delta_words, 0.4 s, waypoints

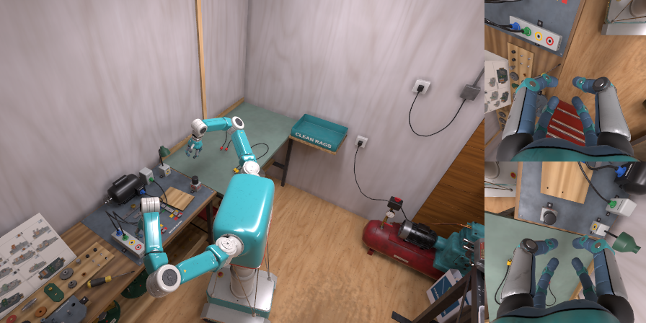R -259 1066 1295, -25 97 7, -50 -19 84, 34, tips 0 -24 123, 24 0 123, 0 24 124, -24 0 123. L -387 1072 729, -25 97 5, 83 18 53, 34, tips 0 24 123, 24 0 123, 0 -24 123, -24 0 123. Base. Camera 2226, 2 65 76, 100 -4 0

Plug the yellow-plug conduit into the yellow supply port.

R down 1 near 1 open 1i500500500m500500500r500500500 L right 1 near 1 tipaway 0 open 1t500500500i500500500m500500500r500500500 B443496571
